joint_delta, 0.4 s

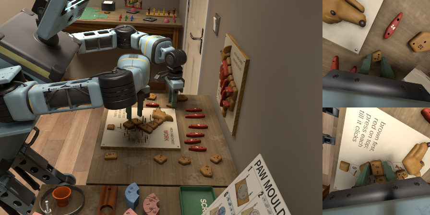R joints 135 12 -100 103 102 -80 142, 435 9 46, 0 0 -100, 80 60 0, 40. L joints 126 30 -98 80 95 -86 65, 598 180 19, 0 0 -100, -28 96 0, 28. Torso joints 353. Camera 465 -1131 695, 6 88 -47, 100 -4 6

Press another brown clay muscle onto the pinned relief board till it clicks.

R506517507501507489485500 L500500500500500500500472
